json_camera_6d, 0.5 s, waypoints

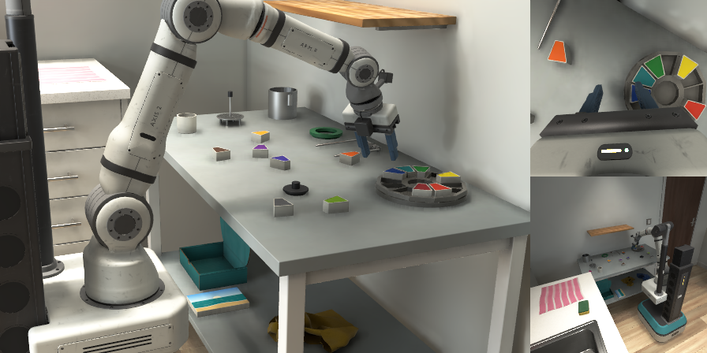R 256 -54 1590, 29 77 56, 81 11 -57, 59. Base. Camera 498, 1 -95 -31
{"arm": {"position": [0.256, -0.054, 1.590], "rotation": [0.507, -0.624, 0.594, 0.811, 0.112, -0.574], "gripper": 0.059}, "base": [0.000, 0.000, 0.000]}

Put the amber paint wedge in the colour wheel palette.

{"arm": {"position": [0.160, -0.093, 1.705], "rotation": [0.090, -0.394, 0.915, 0.947, -0.252, -0.201], "gripper": 0.059}, "base": [0.000, 0.000, 0.000]}
